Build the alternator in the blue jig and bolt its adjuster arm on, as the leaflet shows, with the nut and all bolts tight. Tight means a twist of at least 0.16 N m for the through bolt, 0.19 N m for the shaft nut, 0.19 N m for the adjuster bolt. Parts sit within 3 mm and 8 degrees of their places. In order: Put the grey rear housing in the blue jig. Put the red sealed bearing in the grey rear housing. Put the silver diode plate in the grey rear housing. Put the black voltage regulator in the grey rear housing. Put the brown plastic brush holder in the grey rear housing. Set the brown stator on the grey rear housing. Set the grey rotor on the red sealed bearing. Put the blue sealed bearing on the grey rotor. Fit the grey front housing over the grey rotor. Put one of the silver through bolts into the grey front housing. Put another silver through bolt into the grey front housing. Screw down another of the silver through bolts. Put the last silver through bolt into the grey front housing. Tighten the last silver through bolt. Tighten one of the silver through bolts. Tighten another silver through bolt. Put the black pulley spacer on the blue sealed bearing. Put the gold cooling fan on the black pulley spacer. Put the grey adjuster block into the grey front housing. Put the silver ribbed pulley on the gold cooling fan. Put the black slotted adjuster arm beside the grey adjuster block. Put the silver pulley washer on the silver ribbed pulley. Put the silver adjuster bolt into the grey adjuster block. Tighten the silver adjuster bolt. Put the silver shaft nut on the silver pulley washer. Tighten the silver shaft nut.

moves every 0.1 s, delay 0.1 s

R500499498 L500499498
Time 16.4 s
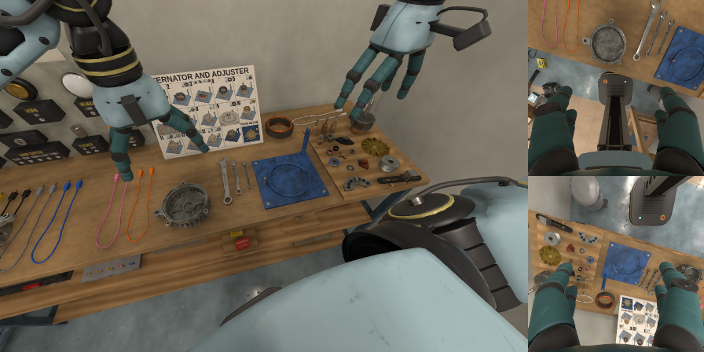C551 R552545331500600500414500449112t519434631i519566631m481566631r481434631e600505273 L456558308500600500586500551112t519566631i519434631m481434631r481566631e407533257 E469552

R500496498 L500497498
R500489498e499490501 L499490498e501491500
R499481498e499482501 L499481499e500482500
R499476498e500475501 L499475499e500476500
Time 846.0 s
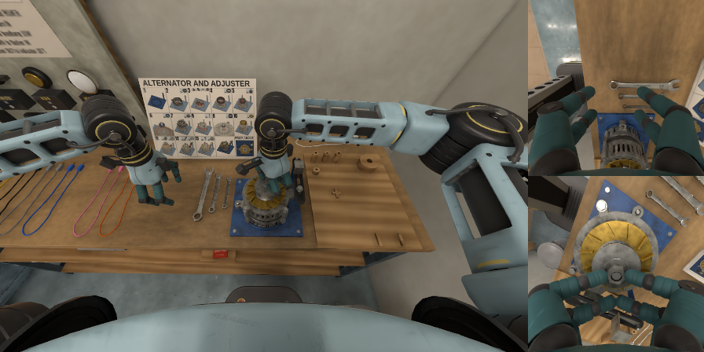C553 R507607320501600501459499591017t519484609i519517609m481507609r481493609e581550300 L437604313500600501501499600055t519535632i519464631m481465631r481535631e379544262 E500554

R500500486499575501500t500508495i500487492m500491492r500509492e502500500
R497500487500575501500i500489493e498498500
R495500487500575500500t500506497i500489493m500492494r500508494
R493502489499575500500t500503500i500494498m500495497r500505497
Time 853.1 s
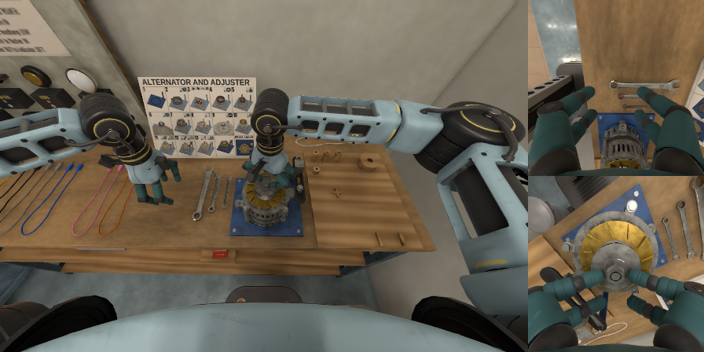C553 R505606322501600501414500550026t519479609i519521609m481521609r481479609e578550301 L437603313500600501501499600055t519535632i519464631m481465631r481535631e379543262 E500554

R501499498t500505500i500495500m500495500r500504500
hold
R501498498t500505500i500495500r500504500
Rt500505500i500495500m500495500r500504500
Rt500505500i500495500m500496500r500504500
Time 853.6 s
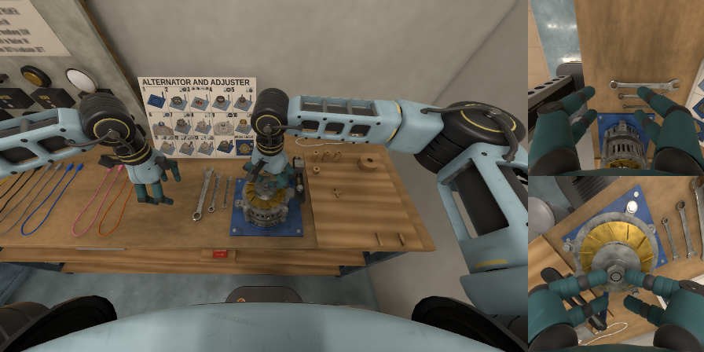C553 R505606322501600501414500551017t519484609i519517609m481517609r481483609e578550301 L437603313500600501501499600055t519535632i519464631m481465631r481535631e379543262 E500554

R501500499500502500500t500499500i500500499m500496501r500504501
R503500498500510500500m500496501r500504501e500498500
R504500497500521500500i500500499m500495500r500505500
R506500495500538500500m500495500r500505500
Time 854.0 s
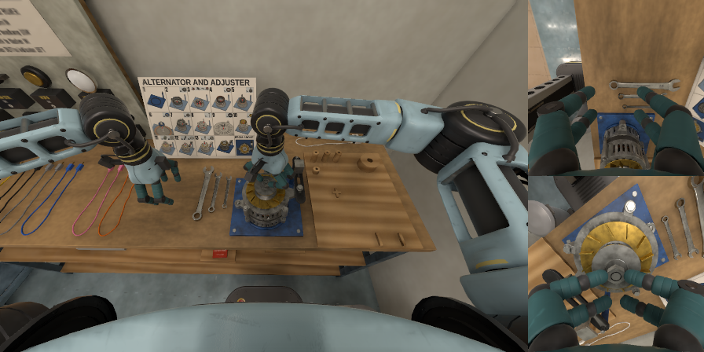C553 R505606322501600501417500556017t519483609i519517609m481512609r481488609e578550301 L437603313500600501501499600055t519535632i519464631m481465631r481535631e379543262 E500554

R508500493500554500500m500495500r500505500
R508500490500566500500m500495500r500505500
R507500488500572500500m500499500r500501500
R504501486500574500500t500503498i500495497m500497497r500503497e504499499
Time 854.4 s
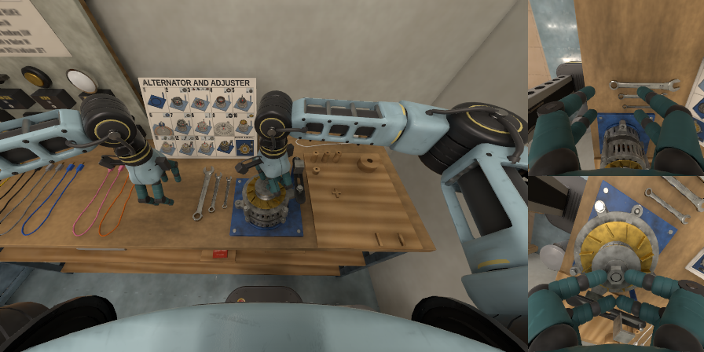C553 R507606319501600501464500593018t519483609i519517609m481507609r481493609e580550300 L437603313500600501501499600055t519535632i519464631m481465631r481535631e379543262 E500554

R501501486500575500500t500506496i500491494m500493494r500507494e502499500
R498500486500575500500t500508495i500488492m500491492r500509492e499498499
R495500487500575500500t500506496
R493500488500575500500t500506497i500490494m500491493r500508493
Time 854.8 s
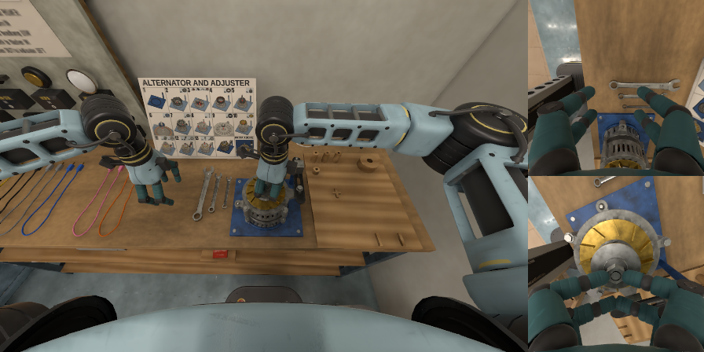C554 R507607315501600499546500589012t519486607i519514607m481505607r481494607e581549300 L437603313500600500501500600055t519535632i519464631m481465631r481535631e379543262 E500554

R491501490500575500500t500502500i500495498m500494496r500506496
R489501493500575501500t500500502i500498501m500497499r500502499
R488502495500575501500i500499501m500498499
R488502498499575501500
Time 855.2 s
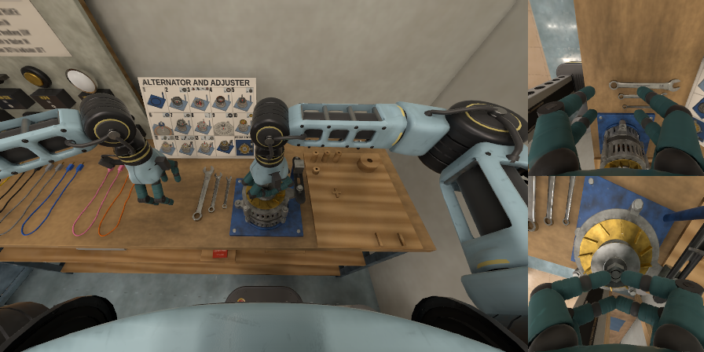C553 R504606313500600499597500523010t519487607i519513607m481506608r481494608e579549301 L437603313500600501501499600055t519535632i519464631m481465631r481535631e379543262 E500554

R488502501499575500500
R489502504499575500500
R490502506499575500500
R492502508500575501500e492499502
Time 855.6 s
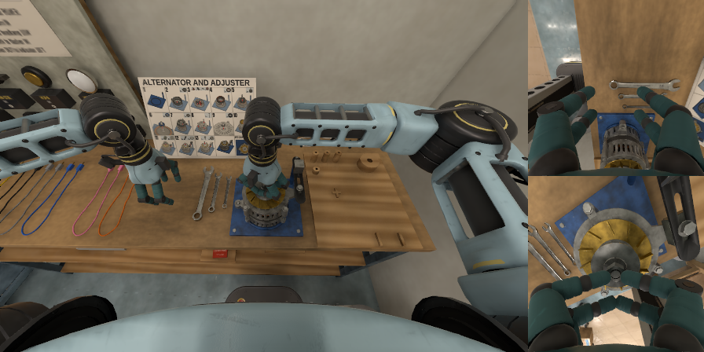C553 R500606314499600499581500442010t519487607i519513607m481506608r481494608e576550302 L437603313500600501501499600055t519535632i519464631m481465631r481535631e379543262 E500554

R494502509500575501500e493497501
R497502511500575501500
R499502512499575501500
R502502512499575501500
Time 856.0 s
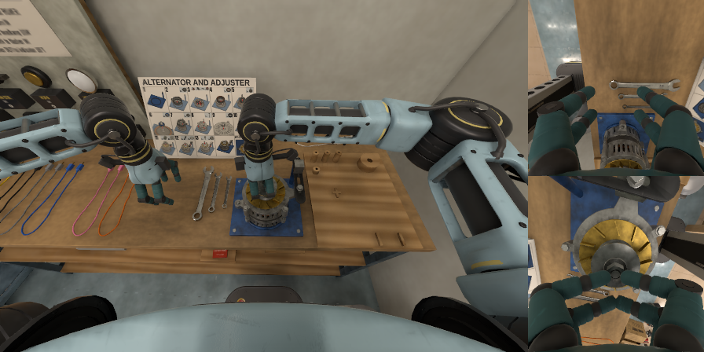C553 R498606317498600500510501400010t519487607i519513607m481506608r481494608e574548302 L437603313500600501501499600055t519535632i519464631m481465631r481535631e379543262 E500554

R505502511500575501500
R508502509500574500500
R509502508500571500500
R509502505500559501500
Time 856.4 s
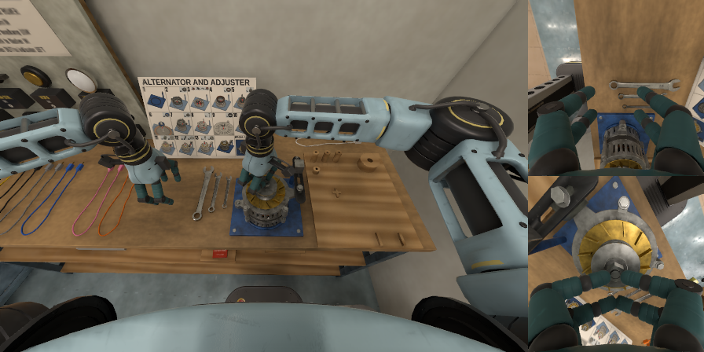C553 R499606321499600501432500427010t519487607i519513607m481506608r481494608e574548302 L437603313500600501501499600055t519535632i519464631m481465631r481535631e379543262 E500554

R508502502500545501500
R505502500500527501500
hold
hold
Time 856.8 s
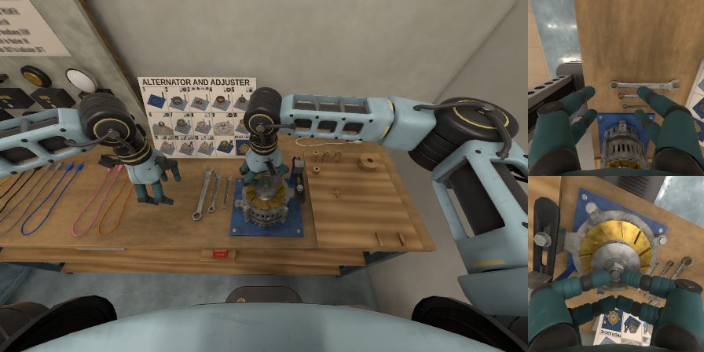C553 R501606322499600502406500467010t519487607i519513607m481506608r481494608e575548302 L437603313500600501501499600055t519535632i519464631m481465631r481535631e379543262 E500554

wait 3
Rm500499499r500501499
Rt500499500i500501500m500501500r500501500
Rt500498500i500502500m500502500r500498500
Rt500495500i500505500m500504500r500496500
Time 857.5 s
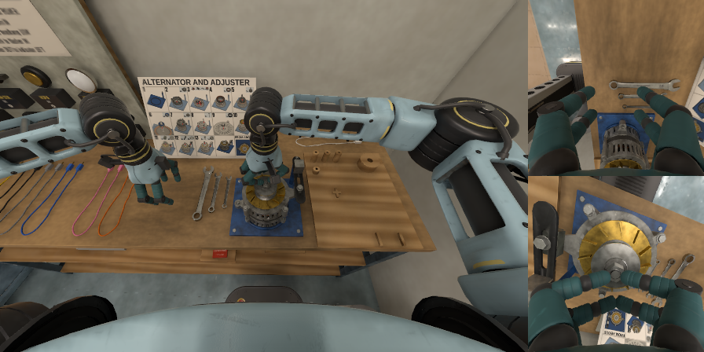C553 R501606322499600501405499469010t519487607i519513607m481506608r481493608e575548302 L437603313500600501501499600055t519535632i519464631m481465631r481535631e379543262 E500554

Rt500491501i500509501m500513500r500487500
Rt500489502i500511501
Rt500491502i500505502r500490501
Rt500500501i500501501m500505500
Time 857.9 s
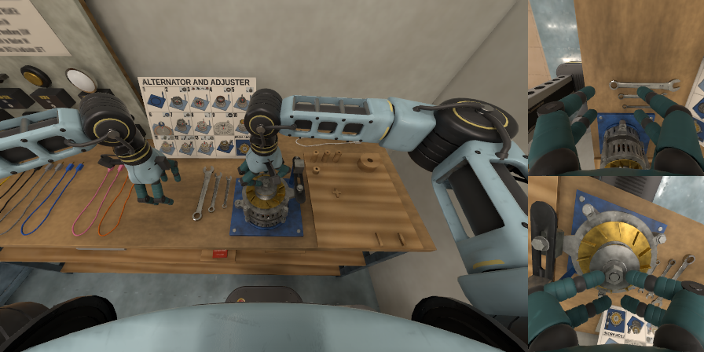C553 R501606322499600502405499469025t519479608i519520608m481516609r481484608e576549302 L437603313500600501501499600055t519535632i519464631m481465631r481535631e379543262 E500554

hold
hold
R501499499500496500500r500499500
R500499499500489500500
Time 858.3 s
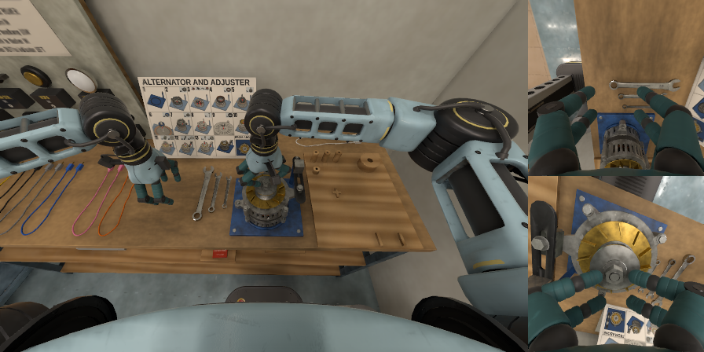C553 R501606322499600502405499469027t519478609i519521609m481520609r481480609e576549302 L437603313500600501501499600055t519535632i519464631m481465631r481535631e379543262 E500554

R497499498500475500500
R494499496501459500500
R493499493501444500500
R493498490501434500500
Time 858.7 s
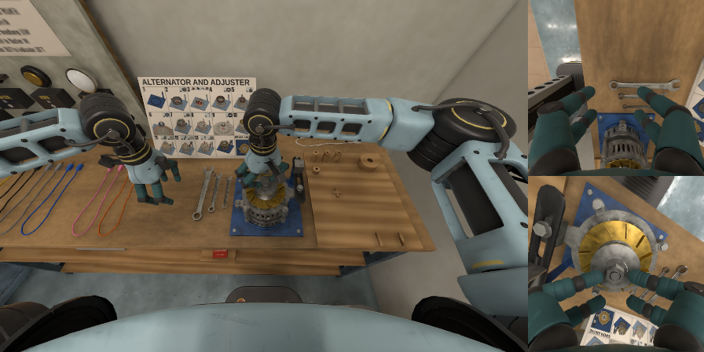C553 R500606322498600501415499448026t519479609i519521609m481521609r481479609e575549302 L437603313500600501501499600055t519535632i519464631m481465631r481535631e379543262 E500554

R495498488500428500500
R497499487500426500500
R499499487500425500500
R502499486501425500500
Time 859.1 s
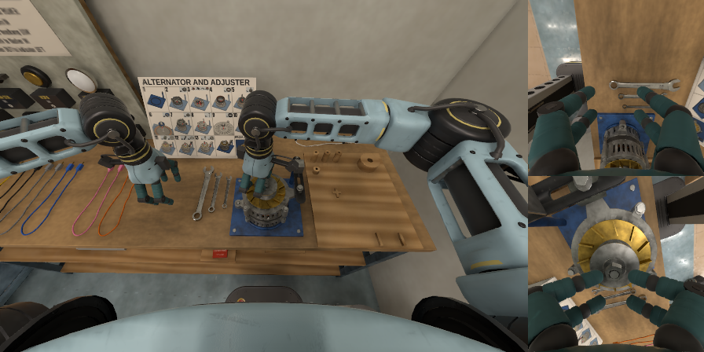C553 R498606319498600500477500403026t519479609i519521609m481521609r481479609e574549302 L437603313500600501501499600055t519535632i519464631m481465631r481535631e379543262 E500554

R505499487501425500500
R508499488501425500500
R510499489500425500500
R511499491500425500500
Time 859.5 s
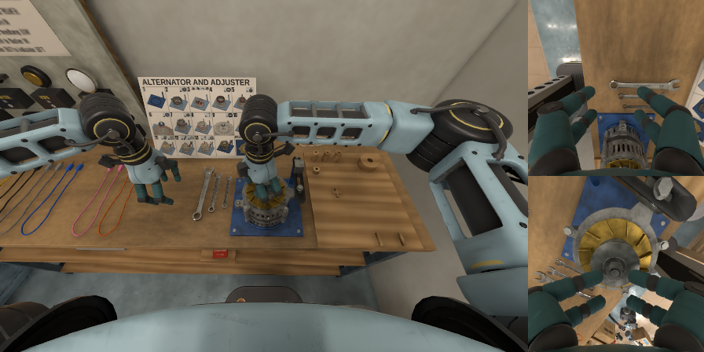C553 R498606315498600499558501419026t519479609i519521609m481521609r481479609e575549302 L437603313500600501501499600055t519535632i519464631m481465631r481535631e379543262 E500554

R512500494500426500500
R513500497500426500500
R514500499501425500500e510497497
R514500502501425500500
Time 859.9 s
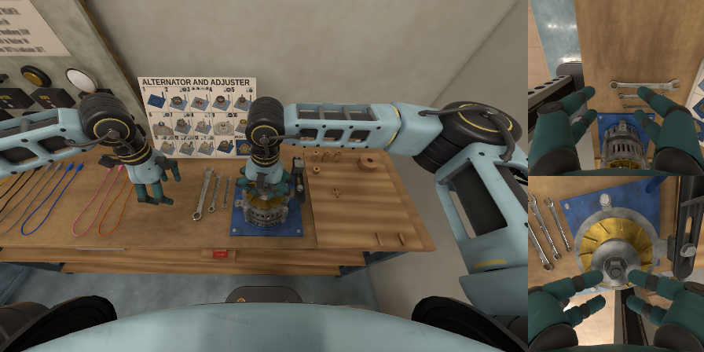C553 R502606313499600498600501490026t519479609i519521609m481521609r481479609e578550301 L437603313500600501501499600055t519535632i519464631m481465631r481535631e379543262 E500554

R513500504501425500500
R511499507500425500500
R509499509500425499500
R507499510500425499500
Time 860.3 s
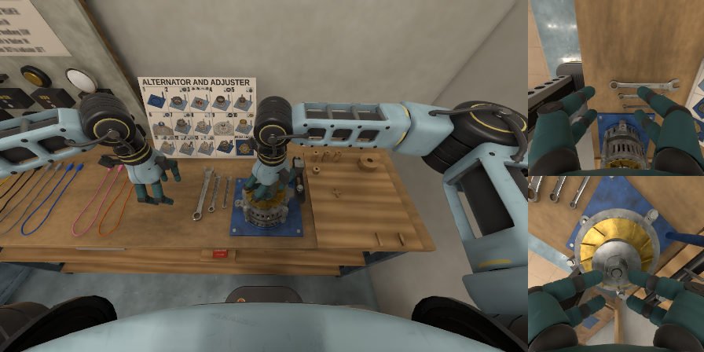C553 R506606314500600499573500569026t519479609i519521609m481521609r481479609e581549300 L437603313500600501501499600055t519535632i519464631m481465631r481535631e379543262 E500554

R504500511501425500500
R502500512501425500500
R499500511500427500500
R496500509500429500500
